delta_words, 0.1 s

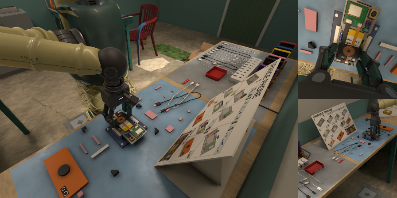R -121 429 383, -7 99 7, -71 0 -70, 67. Base. Camera 480, -1 67 74, 100 1 0

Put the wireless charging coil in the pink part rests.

R right 0 close 18 B500500500
